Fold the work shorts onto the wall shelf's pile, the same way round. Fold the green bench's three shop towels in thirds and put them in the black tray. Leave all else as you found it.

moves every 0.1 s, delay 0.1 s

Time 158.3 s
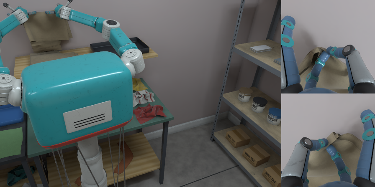C533 R368599647452516586508599485000t500491621i575500622m500505618r424500622e460605574 L317599628467517593494401516000t500505620i576500622m500495620r424500621e325599507

R503515492497501498500 L503514492497500499500
R503514492497501498500 L503514492497500499500e493501495
R503514493497501498500 L503515493496500499500
R503515493497500499500 L503514493496500499500
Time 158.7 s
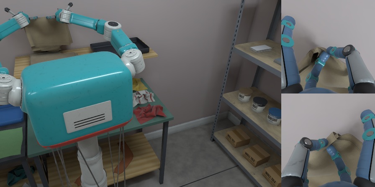C533 R369605644453521586510598481000t500491621i575500622m500505619r424500622e462607575 L318605626467521592493402519000t500505620i576500622m500495620r424500621e322600506

R503514493497500499500 L503514493497500499500
R503510494498501499500 L502510494498500499500
R502507495498501499500 L502507495498500499500
R501502497499500499500
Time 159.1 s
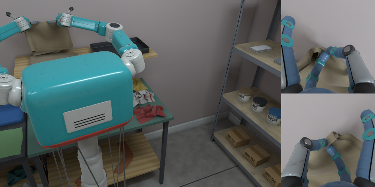C533 R370612642455526585512597477000t500491621i575500622m500505619r424500622e464609576 L319612623468526591491403524000t500505620i576500622m500495619r424500621e320602504

R501499498
hold
hold
hold
